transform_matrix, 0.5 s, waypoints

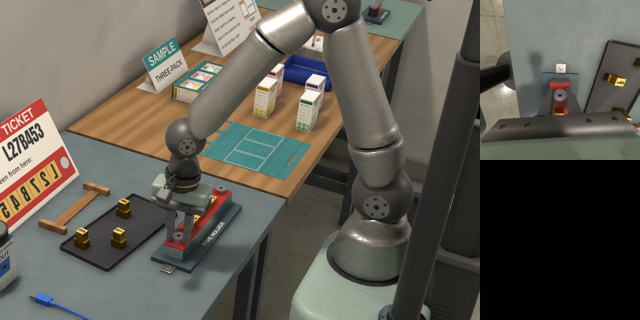R 399 133 63, 0 0 -100, 99 14 0, 23. Camera -136 1318 1006, 29 -81 -50, -92 -39 10
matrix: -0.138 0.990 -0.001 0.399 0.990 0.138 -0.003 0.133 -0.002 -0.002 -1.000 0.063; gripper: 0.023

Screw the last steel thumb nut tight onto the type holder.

matrix: 0.824 0.566 -0.003 0.399 0.566 -0.824 0.000 0.132 -0.002 -0.002 -1.000 0.063; gripper: 0.000
